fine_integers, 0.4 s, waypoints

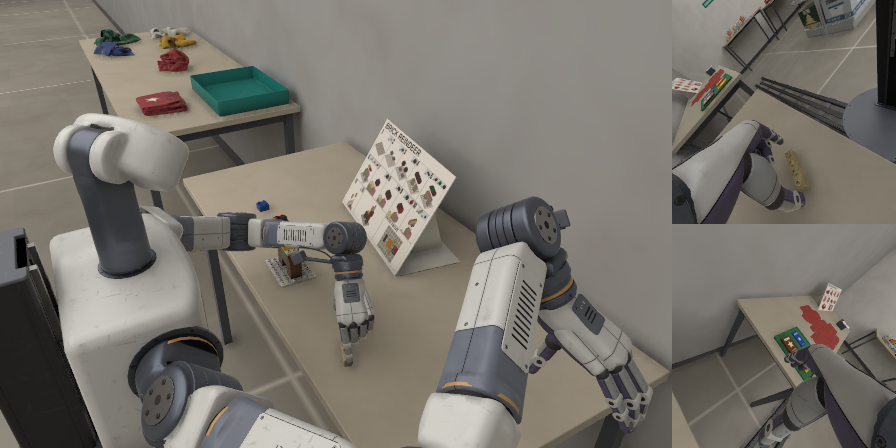R 498 -439 328, 0 0 -100, 42 -91 0, 96, tips 15 -12 123, 21 106 124, 4 106 125, -13 107 122, -28 104 102. L 426 29 42, 0 0 -100, 36 93 0, 52, tips 15 -2 125, 15 -96 126, 6 -43 73, -10 -40 65, -22 -39 58. Base. Camera 25 -700 853, 39 75 -53, 88 -48 -2
49817,-43853,32829,30647,6802,51,9600,1496,-1203,12307,2111,10565,12424,395,10633,12532,-1254,10668,12163,-2811,10437,10222,42554,2917,4229,5724,30882,4,5235,1491,-239,12487,1523,-9610,12627,617,-4337,7284,-988,-4029,6454,-2156,-3944,5846,0,0,0

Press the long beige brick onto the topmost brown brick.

49830,-43871,32848,30585,6998,29,9600,1492,-1200,12307,2112,10562,12425,393,10631,12533,-1256,10665,12164,-2812,10435,10223,42554,2917,3829,5564,30897,-9,4958,1477,-332,12415,1481,-9224,12505,616,-4387,7449,-955,-3996,6621,-2149,-3937,6012,-3,-24,-3
